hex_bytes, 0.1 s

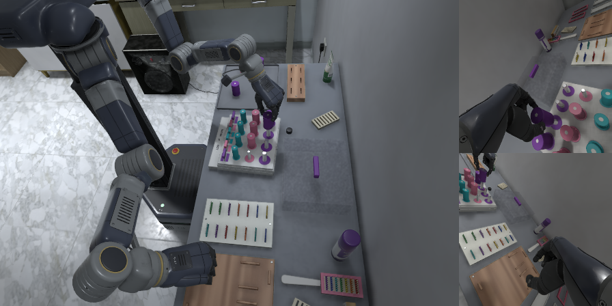R -144 634 139, 0 100 0, 95 0 31, 17, tips 15 24 124, 15 69 126, 6 44 74, -10 40 66, -21 39 60. L 43 728 639, 1 100 0, -70 0 71, 17, tips 15 -24 124, 15 -67 126, 6 -45 63, -10 -42 56, -22 -42 51. Base. Camera 881, -10 82 56, 99 12 0

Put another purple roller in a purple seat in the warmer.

800800800800800800D1B8008008008008008008008008008008008008008008007FB7F4817800800800FA8800800800800800800800800800800800800800800800800800800
